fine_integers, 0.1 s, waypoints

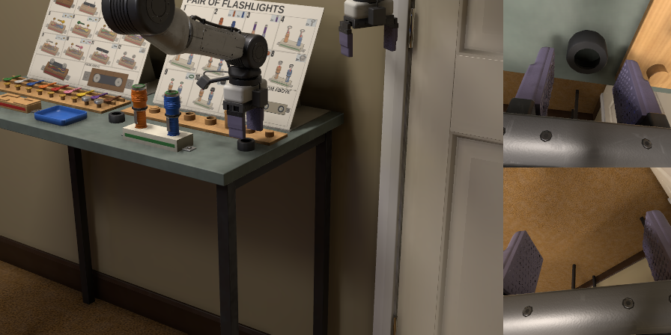R 104 -251 207, 0 -3 -100, 4 -100 3, 94. L 122 27 47, 0 0 -100, 60 -80 -1, 55. Base. Camera -1505 541 609, 89 -29 -36, -31 -95 -1
10381,-25082,20655,31078,605,3,9400,12152,2662,4674,-29741,-9972,26,5526,0,0,0

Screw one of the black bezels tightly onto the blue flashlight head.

10320,-24991,20678,31202,623,68,9400,12185,2761,2947,-29746,-9958,25,5526,-6,-4,0
